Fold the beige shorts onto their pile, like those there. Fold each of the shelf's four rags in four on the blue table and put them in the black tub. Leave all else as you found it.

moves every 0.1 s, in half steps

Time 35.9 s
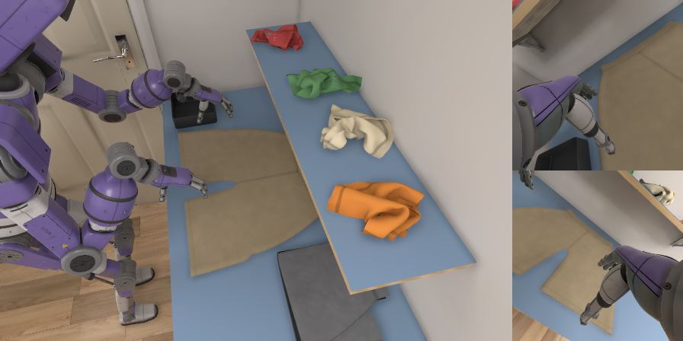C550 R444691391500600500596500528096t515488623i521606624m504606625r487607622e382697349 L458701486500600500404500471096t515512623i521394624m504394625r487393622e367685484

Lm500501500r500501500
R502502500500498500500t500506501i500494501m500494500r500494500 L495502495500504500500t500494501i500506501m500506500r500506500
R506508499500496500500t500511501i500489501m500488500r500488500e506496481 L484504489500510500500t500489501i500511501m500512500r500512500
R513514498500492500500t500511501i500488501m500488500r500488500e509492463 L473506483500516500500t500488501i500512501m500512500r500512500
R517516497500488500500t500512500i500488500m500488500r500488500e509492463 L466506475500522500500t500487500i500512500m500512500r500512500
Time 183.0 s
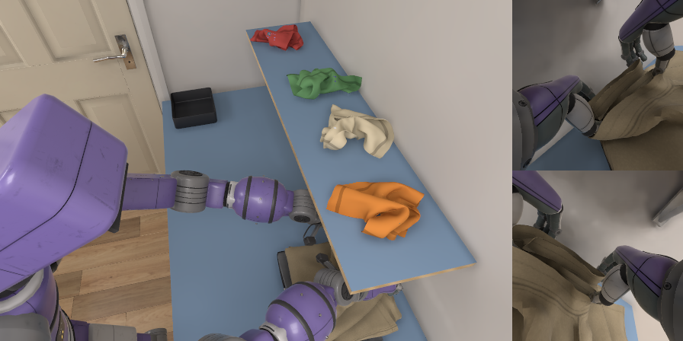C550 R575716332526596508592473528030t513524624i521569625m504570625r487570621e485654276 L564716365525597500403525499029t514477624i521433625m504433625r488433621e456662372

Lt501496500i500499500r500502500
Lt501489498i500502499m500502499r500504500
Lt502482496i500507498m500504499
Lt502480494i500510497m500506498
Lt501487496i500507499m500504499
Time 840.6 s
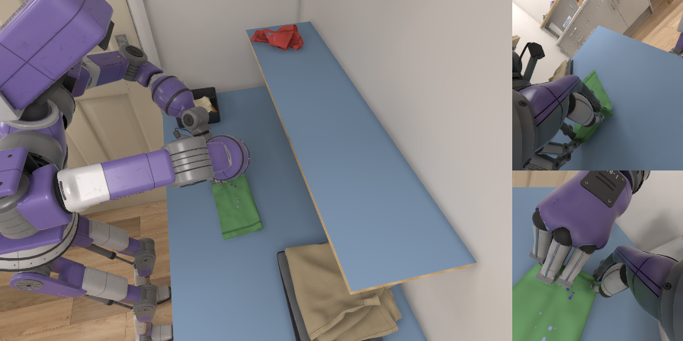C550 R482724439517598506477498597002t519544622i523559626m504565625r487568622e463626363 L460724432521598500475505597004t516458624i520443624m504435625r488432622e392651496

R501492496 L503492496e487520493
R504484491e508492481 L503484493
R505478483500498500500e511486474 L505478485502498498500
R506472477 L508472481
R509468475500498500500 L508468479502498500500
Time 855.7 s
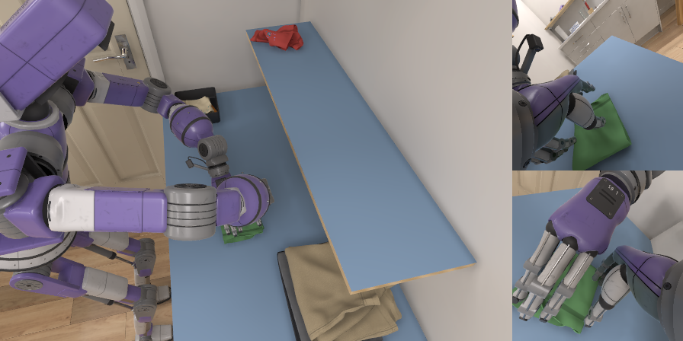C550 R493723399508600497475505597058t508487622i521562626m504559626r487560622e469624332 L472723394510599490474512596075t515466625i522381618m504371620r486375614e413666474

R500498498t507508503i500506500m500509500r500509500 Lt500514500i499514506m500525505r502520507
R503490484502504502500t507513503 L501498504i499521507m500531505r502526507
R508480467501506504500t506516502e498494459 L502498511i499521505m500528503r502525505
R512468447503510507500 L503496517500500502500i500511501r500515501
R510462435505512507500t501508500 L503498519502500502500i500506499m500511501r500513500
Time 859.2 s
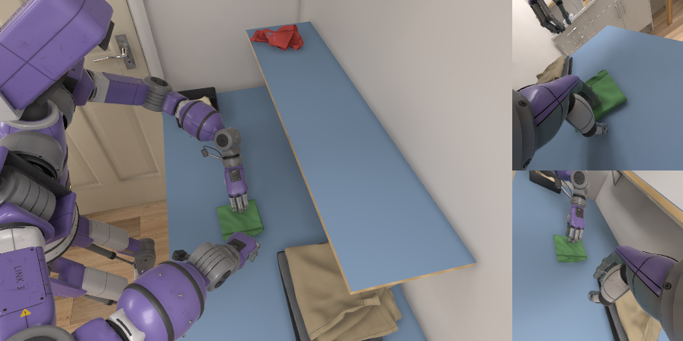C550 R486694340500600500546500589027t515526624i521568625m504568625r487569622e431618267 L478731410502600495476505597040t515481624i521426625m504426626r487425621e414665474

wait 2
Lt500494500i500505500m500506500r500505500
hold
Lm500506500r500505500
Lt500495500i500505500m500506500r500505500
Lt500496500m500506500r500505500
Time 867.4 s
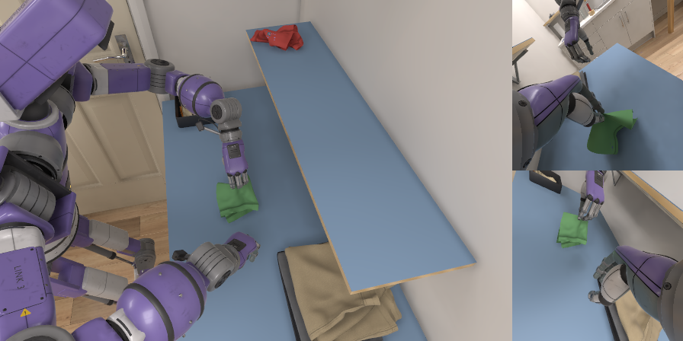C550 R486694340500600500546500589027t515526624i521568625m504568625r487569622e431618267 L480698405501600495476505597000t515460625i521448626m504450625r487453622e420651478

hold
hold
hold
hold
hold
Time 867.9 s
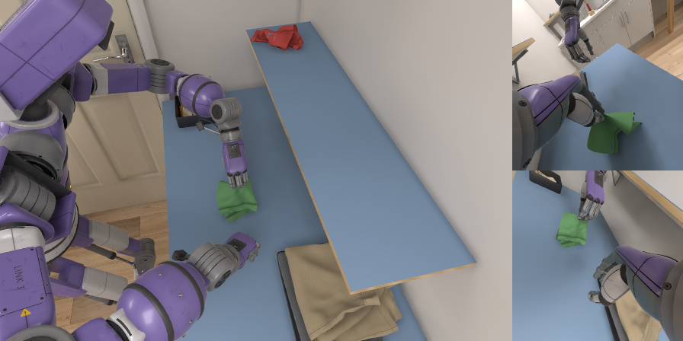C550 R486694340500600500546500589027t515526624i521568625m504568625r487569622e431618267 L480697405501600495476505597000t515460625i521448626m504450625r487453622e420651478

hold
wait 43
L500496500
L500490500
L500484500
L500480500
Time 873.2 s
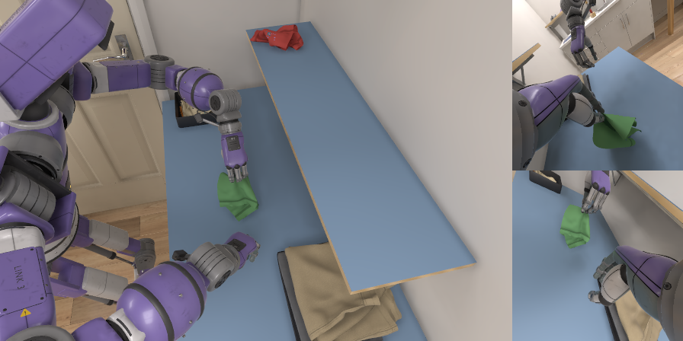C550 R486694340500600500546500589027t515526624i521568625m504568625r487569622e431618267 L480689405501600495476505597000t515460625i521448626m504450625r487453622e421648479

L500488500
L500494500
L500498500
hold
hold
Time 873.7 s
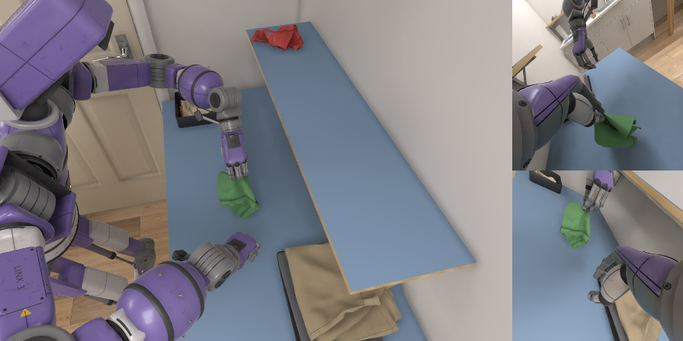C550 R486694340500600500546500589027t515526624i521568625m504568625r487569622e431618267 L480688405501600495476505597000t515460625i521448626m504450625r487453622e421647479

hold
hold
hold
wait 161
L501498506500496500500
L502496513498490500500
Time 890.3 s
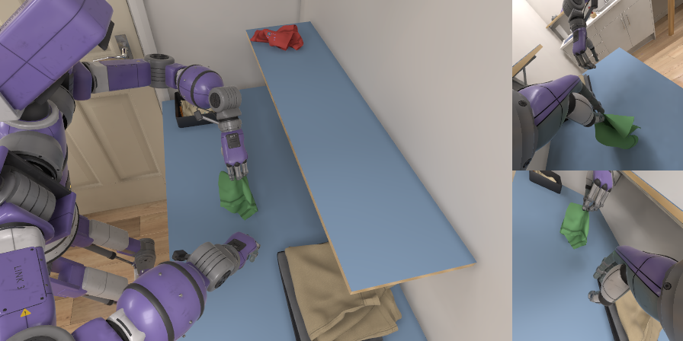C550 R486694340500600500546500589027t515526624i521568625m504568625r487569622e431618267 L480687405501600495474505597000t515460625i521447626m504450625r487453622e421647480

L501494518498484500500
L501494525498482500500
L501494527498480502500
L503494529498476502500
L503492529498476502500
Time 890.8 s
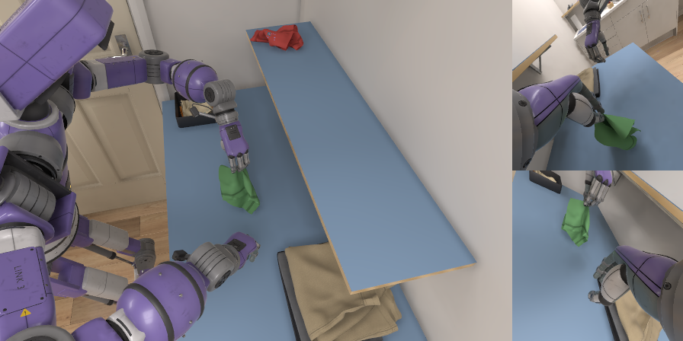C550 R486694340500600500546500589027t515526624i521568625m504568625r487569622e431618267 L481686412502600493457507590000t514460625i521448626m504450625r487453622e415646485

L503490529496476501500
L502492531496476499500
L501494529498476500500
L503492529498476502500
L503490525498478502500e477530502
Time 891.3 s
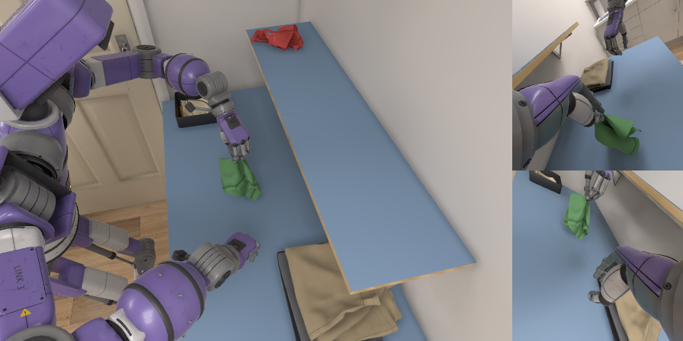C550 R486694340500600500546500589027t515526624i521568625m504568625r487569622e431618267 L481684420503600491438509578000t514460625i521448626m504450625r487453622e409645490

L502492521498482500500e477586471
L500496522498482500500e478608453
L501498525500480502500e483594448
L503496527500478502500e489582441
L503492529498478502500e491572437
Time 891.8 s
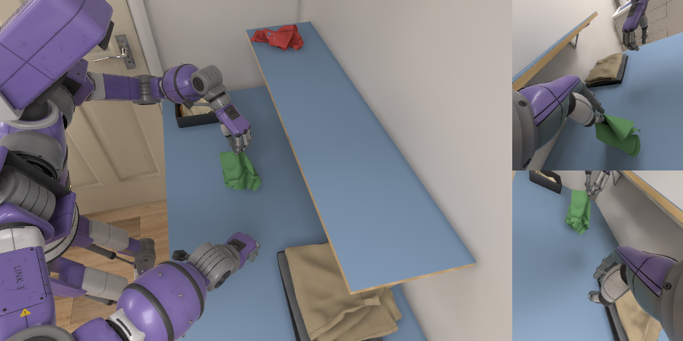C550 R486694340500600500546500589027t515526624i521568625m504568625r487569622e431617267 L482682426504599489424510564000t514460625i521448626m504450625r487453622e404668479

L501494529498478502500e495562438
L501494529500476502500e499550441
L503494527500478502500e502538445
L502494523500480500500e505528454
L501494518500484500500e505520464
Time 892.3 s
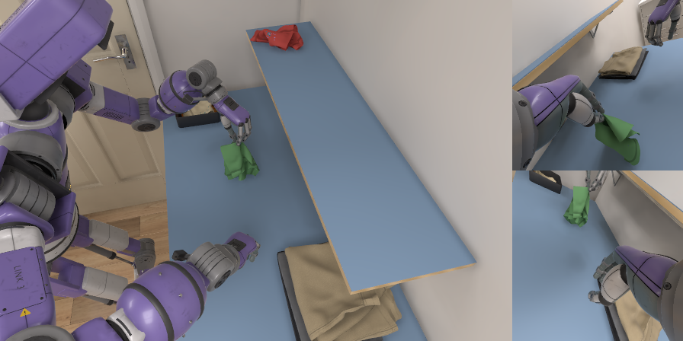C550 R486694340500600500546500589027t515526624i521568625m504568625r487569622e431617267 L482680434506599488412511547000t514460624i521448626m504450625r487453622e403681464

L502496513500488502500e504512476
L501498506e505504487
hold
hold
hold
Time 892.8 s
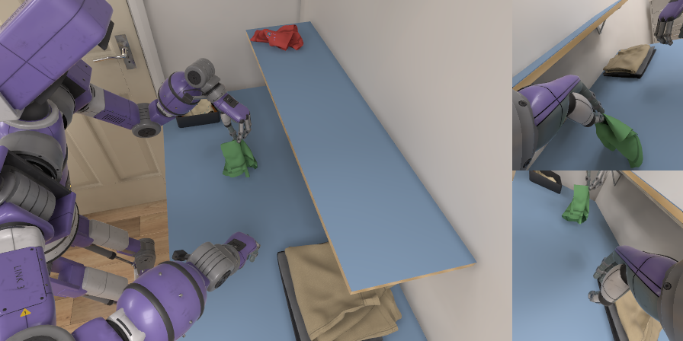C550 R486694340500600500546500589027t515526624i521568625m504568625r487569622e431617267 L483679436506599488410510542000t514460624i521448626m504450625r487453622e404682461

hold
hold
hold
hold
hold
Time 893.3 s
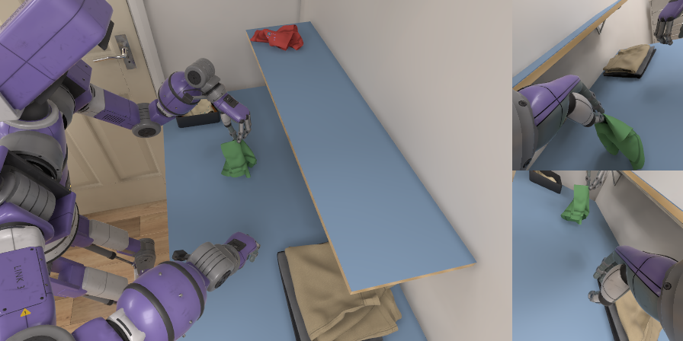C550 R486694340500600500546500589027t515526624i521568625m504568625r487569622e431617267 L483679436506599488410510542000t514460624i521448626m504450625r487453622e404682461

hold
hold
hold
hold
hold
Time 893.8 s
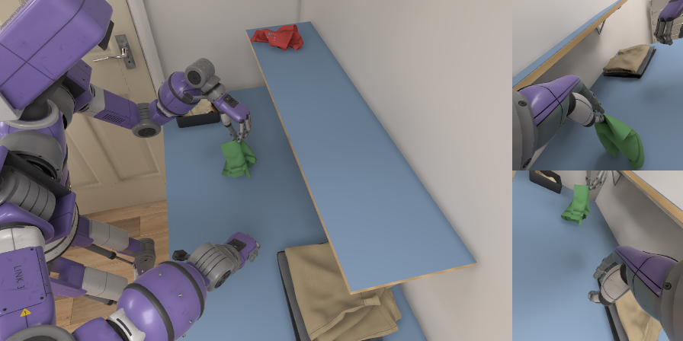C550 R486694340500600500546500589027t515526624i521568625m504568625r487569622e431617267 L483679436506599488410510542000t514460624i521448626m504450625r487453622e404682461

hold
hold
L498494500500504498500
L498488498502510498500
L496482497502516498500
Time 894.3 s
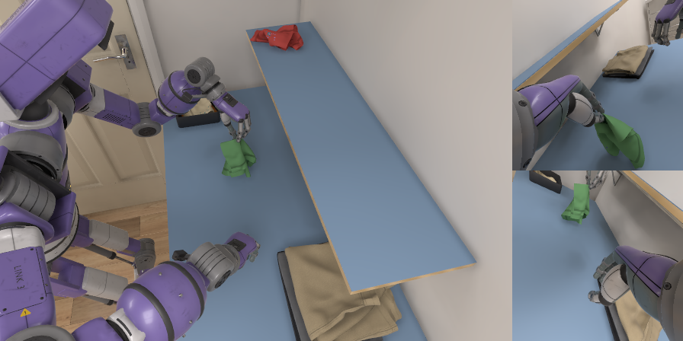C550 R486694340500600500546500589027t515526624i521568625m504568625r487569622e431617267 L482678436506599488411511545000t514460624i521448626m504450625r487453622e404681461

L494478497502520498500
L493474497502524498500
L493472495504526499500
L493472495504526499500
L493472495504526499500
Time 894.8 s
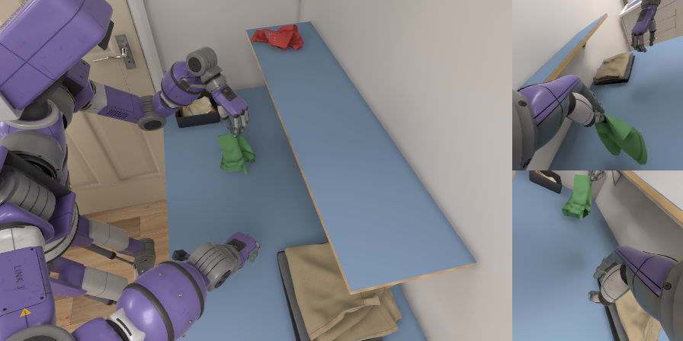C550 R486694340500600500546500589027t515526624i521568625m504568625r487569622e431617267 L480671435505599490424510564000t514460625i521448626m504450625r487453622e409676464

L493474495504526499500
L493474495502524498500
L493474497502524498500e515476517
L493476495502526498500e511468528
L491476494502526498500e508464532
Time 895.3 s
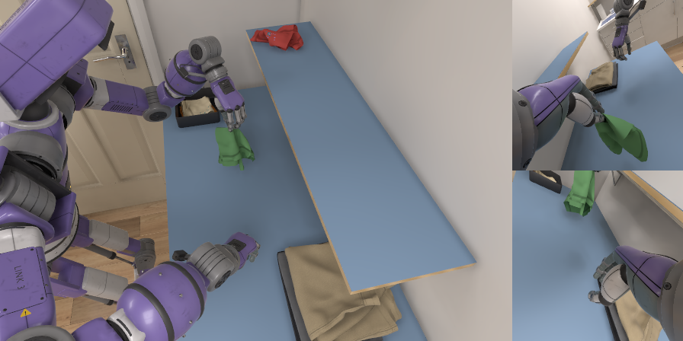C550 R486694340500600500546500589027t515526624i521568625m504568625r487569622e431618267 L478664433505600492442509581000t514460625i521448626m504450625r487453622e414670469

L493476495500526498500e509464528
L493476495500526500500e509464526
L493476495500526500500e512464523
L493476495500526500500e510464520
L493478495500526502500e511464518
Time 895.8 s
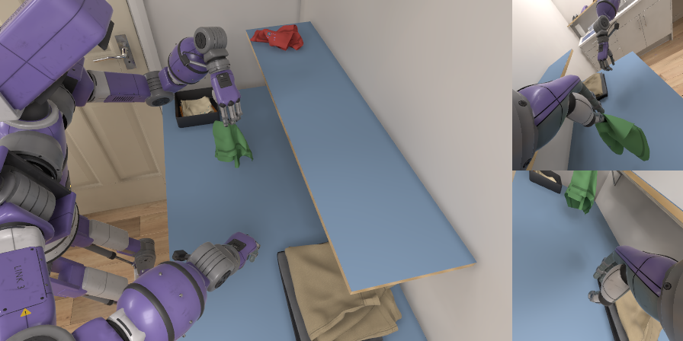C550 R486694340500600500546500589027t515526624i521568625m504568625r487569622e431617267 L476658432504600492464508593000t514460625i521448626m504450625r487453622e416660476

L493476495498526500500e511462516
L493478495498526500500e512464514
L493478493500526500500e512464512
L491480492500526500500e512464510
L491478494500526500500e513462508
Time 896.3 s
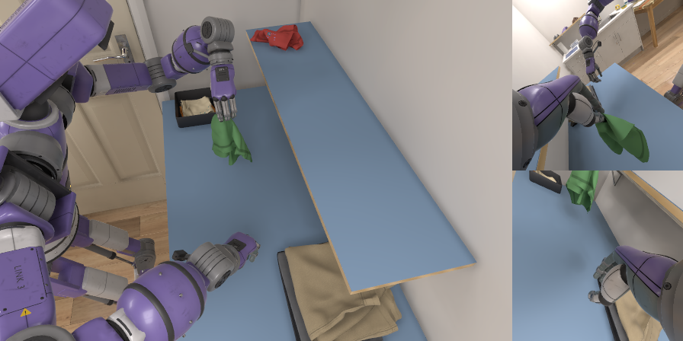C550 R486694340500600500546500589027t515526624i521568625m504568625r487569622e431617267 L474652430501600491488509599000t514460624i521448626m504450625r487453622e420649479

L493478495500526500500e513464505
L493478493500526500500e516464503
L493480493500526500500e514464503
L493482493500524500500e512466502
L493484493500522500500e510468500
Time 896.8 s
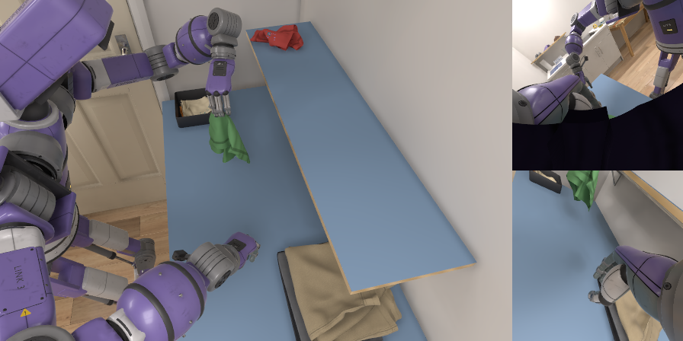C550 R486694340500600500546500589027t515526624i521568625m504568625r487569622e431618267 L472646428499600491512509599000t514460624i521448626m504450625r487453622e423640480

L495488495500518502500e508474500
L496490497500512500500e506480499
L498496498500506500500e504492499
hold
L500500500
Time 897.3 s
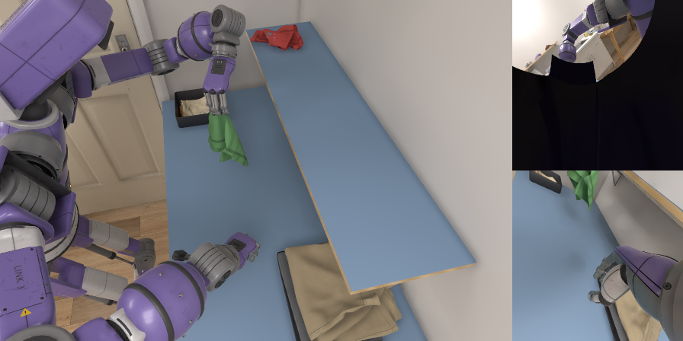C550 R486695340500600500546500589027t515526624i521568625m504568625r487569622e431618267 L471644427498600491522509597000t514460624i521448626m504450625r487453622e425636480

hold
hold
hold
hold
hold
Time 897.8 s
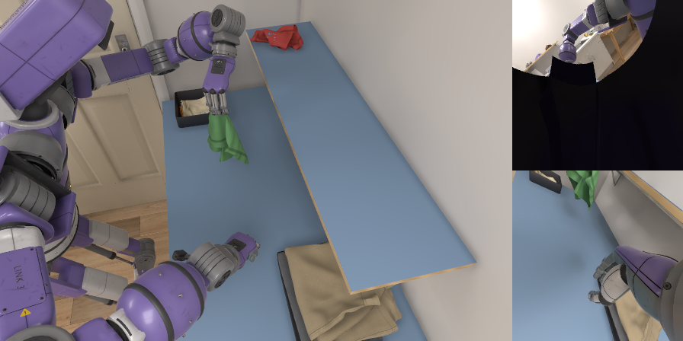C550 R486694340500600500546500589027t515526624i521568625m504568625r487569622e431617267 L471644427498600491522509597000t514460624i521448626m504450625r487453622e425636480

hold
hold
hold
hold
hold
hold
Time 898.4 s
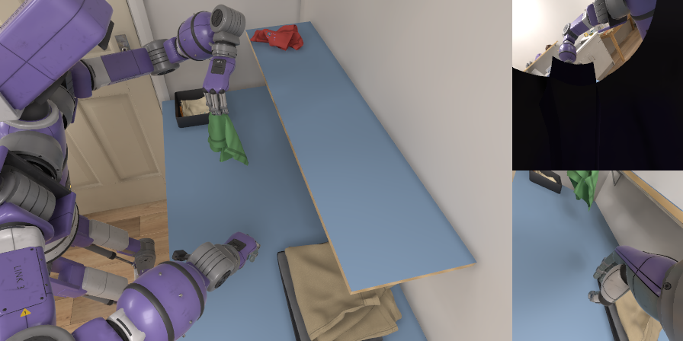C550 R486694340500600500546500589027t515526624i521568625m504568625r487569622e431617267 L471644427498600491522509597000t514460624i521448626m504450625r487453622e425636480

R499498506502500500500
R499494518506498501500
R498490532512496500500
R496486544518494501500
R495482558524492502500e515512509
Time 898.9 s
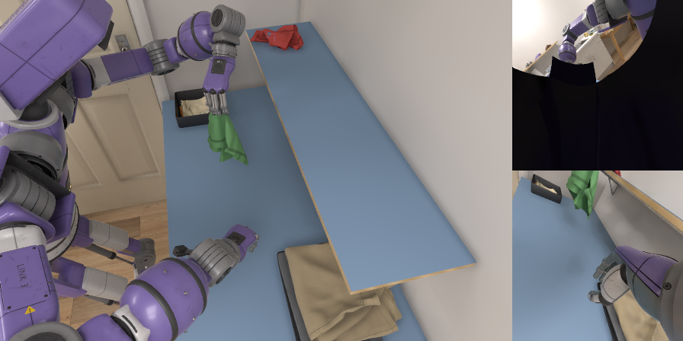C550 R485692347499600509544492589027t515526624i521568625m504568625r487569622e433618268 L471644427498600491522509597000t514460624i521448626m504450625r487453622e425636480

R495476572528494501500e518518512
R495468580532496502500
R498460589538498503500
R501458592542502504500
R505454591544506504500
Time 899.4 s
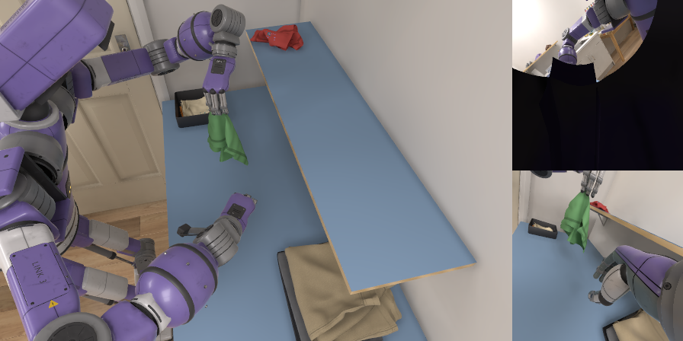C550 R484683371497592540542465584027t515526624i521568625m504568625r487569622e440623273 L471644427498600491522509597000t514460624i521448626m504450625r487453622e425636480

R510450587546512505500
R516452580545518508500
R522458569540522514500
R528466558537528517500
R530478546533532520500e506560523
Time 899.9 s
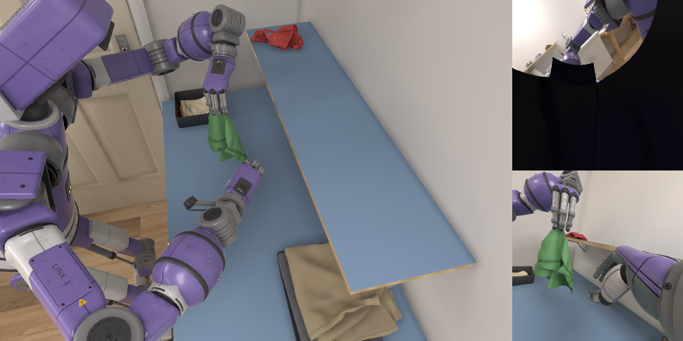C550 R490670392499570571559443557027t515526624i521568625m504568625r487569622e445635279 L471644427498600491522509597000t514460624i521448626m504450625r487453622e425636480

R531494532527534527500e498568524
R529512520518534532500e490570521
R524524511514532535500e484572519
R518534503509526538500e478568518
R507542497507522538500e475560516
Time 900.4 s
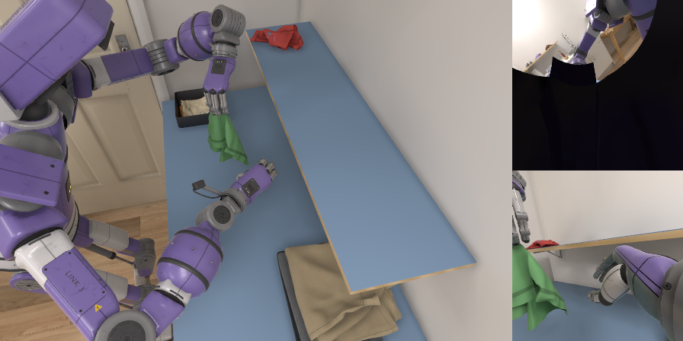C550 R497673398502558582587458527027t515526624i521568625m504568625r487569622e442653284 L471644427498600491522509597000t514460624i521448626m504450625r487453622e425636480

R497546493505518540500e473556513
R491546494501512537500e472552511
R485542493500508533500e472544511
R483534493501504529500e474534507
R483530495501502525500e477528506
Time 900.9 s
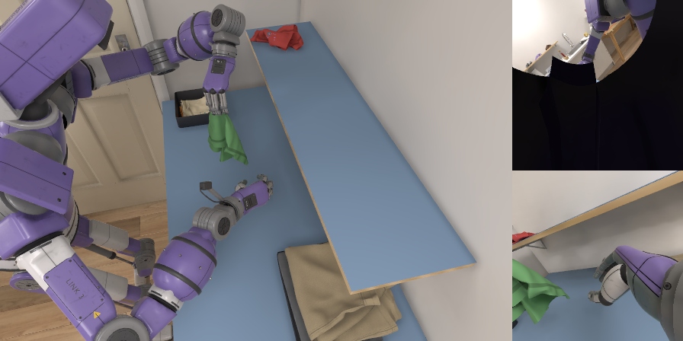C550 R494684396492555583598489516027t515526624i521568625m504568625r487569622e435665287 L471644427498600491522509597000t514460624i521448626m504450625r487453622e425636480

R485522495503500519500e481522505
R488514498502500513500e487516502
R492510499500500508500e494508501
hold
hold
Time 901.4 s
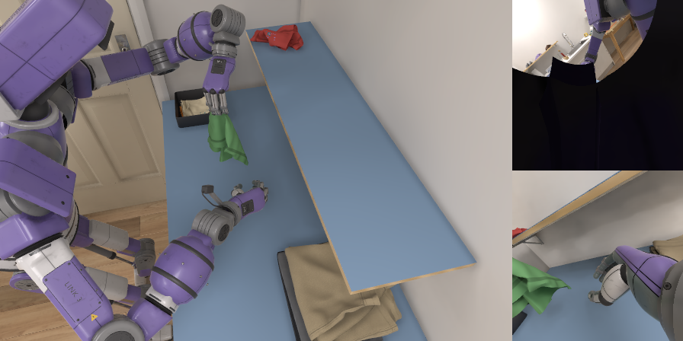C550 R491688395486553584599500516027t515526624i521568625m504568625r487569622e432669288 L471644427498600491522509597000t514460624i521448626m504450625r487453622e425636480

hold
hold
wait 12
R498500510501500496500t500497500i500503500m500503500r500503500
R496502522501500492500
R494502533502500488500
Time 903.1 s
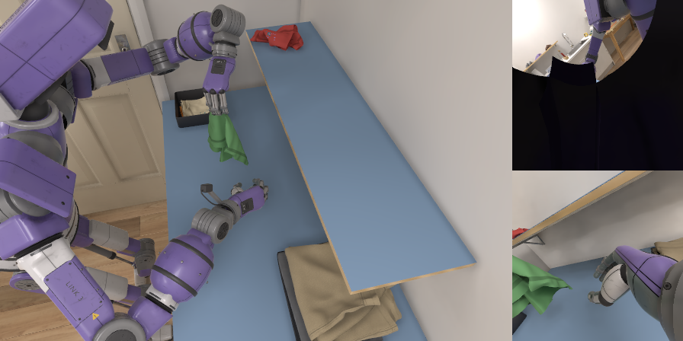C550 R490688397488553584599497516031t515524624i521570626m504570625r487571622e432671290 L471644427498600491522509597000t514460624i521448626m504450625r487453622e425636480

R492504541503500486500
R491506547503500482500
R490506551503502482500
R488506551503502482500
R492504545501500484500
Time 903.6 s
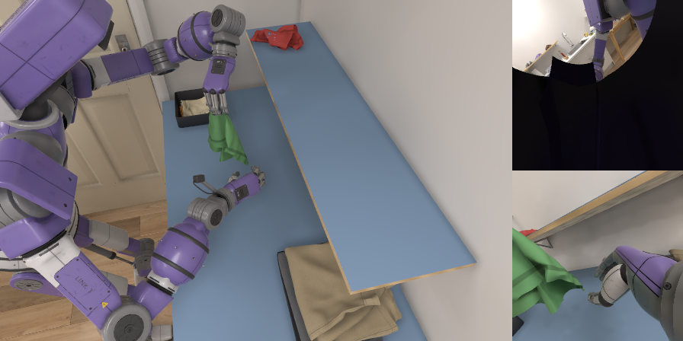C550 R488690410496552585597482516033t515523624i521571626m504571625r487572622e428682302 L471644427498600491522509597000t514460624i521448626m504450625r487453622e425636480

R493504535503500486500
R495504526502500490500
R497502514
hold
hold
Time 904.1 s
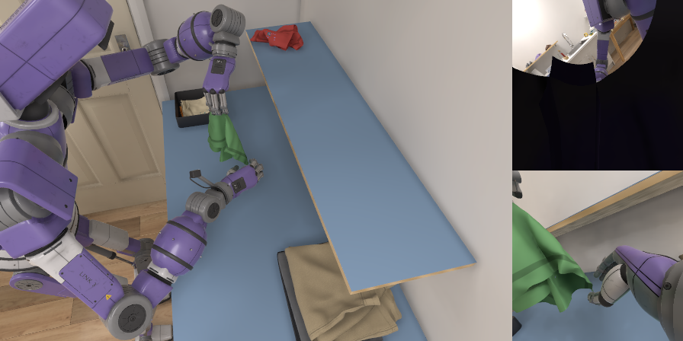C550 R487690416500551586595474516033t515523624i521571626m504571625r487572622e426685308 L471644427498600491522509597000t514460624i521448626m504450625r487453622e425636480

hold
R499502504
R499504508
R499506514
R499508518
R500510520
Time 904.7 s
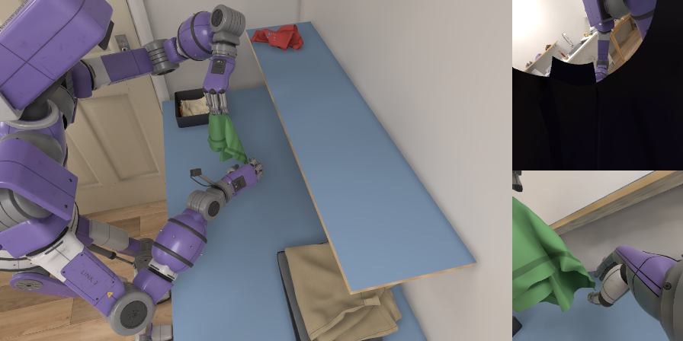C550 R487691419500551586595474516033t515523624i521571626m504571625r487572622e426687310 L471644427498600491522509597000t514460624i521448626m504450625r487453622e425636480

R500510522
R498508520
R499510518
R499508514
R500504510
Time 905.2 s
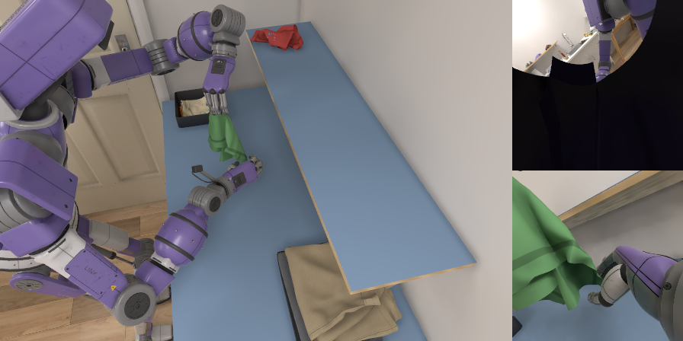C550 R487694424500551586595474516033t515523624i521571626m504571625r487572622e425688316 L471644427498600491522509597000t514460624i521448626m504450625r487453622e425636480

hold
R500502502
hold
hold
R499496496
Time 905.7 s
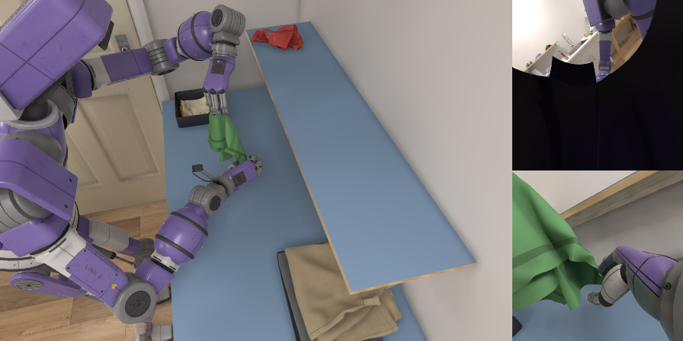C550 R487694425500551586595474516033t515523624i521571626m504571625r487572622e425689316 L471644427498600491522509597000t514460624i521448626m504450625r487453622e425636480

R500492492
R500490490
R501490492
hold
R500498500
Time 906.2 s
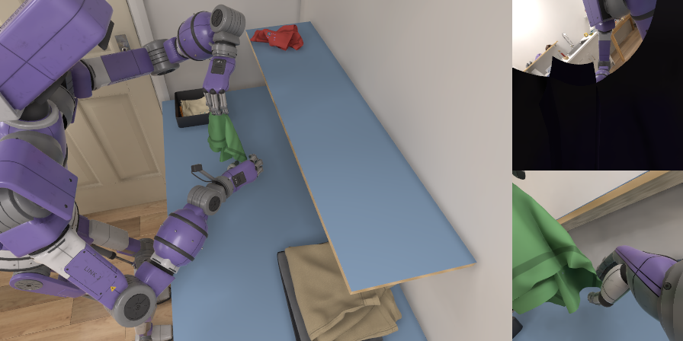C550 R487692423500551586595474516033t515523624i521571626m504571625r487572622e425688315 L471644427498600491522509597000t514460624i521448626m504450625r487453622e425636480

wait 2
R500500498t500505500i500494500m500496500r500494500
R503500496
R503502496i500494500m500496500r500494500
R503502496t500503500i500494500m500496500r500494500
Rt500503500i500494500m500496500r500494500
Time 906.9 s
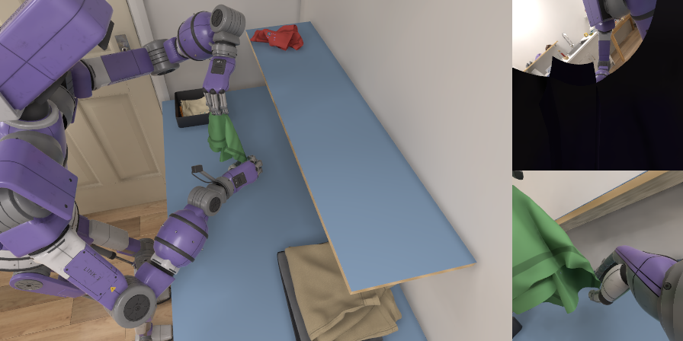C550 R487692422500551586595474516022t515528624i521564626m504566625r487565622e426688314 L471644427498600491522509597000t514460624i521448626m504450625r487453622e425636480

Ri500494499m500496500r500494500
Rt500503500i500494499m500495500r500494500
Rt500503500i500495500m500496500r500494500
Rt500504500m500495500r500494500
Rt500504500i500496500m500495500r500494500
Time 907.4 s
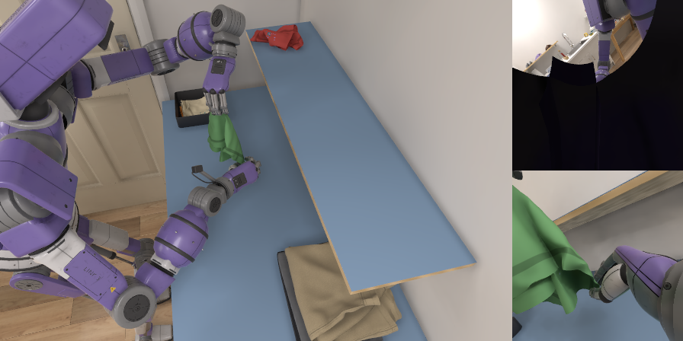C550 R488692422500551586595474516010t515532624i521556625m504559625r487555622e426688314 L471644427498600491522509597000t514460624i521448626m504450625r487453622e425636480

Rt500504500i500495500m500495500r500494499
Rt499504500i500495500m500495500r500494499
Rt499504500i500495499m500495500
Rt500504500i500495499m500495500
Rt500505500m500495500
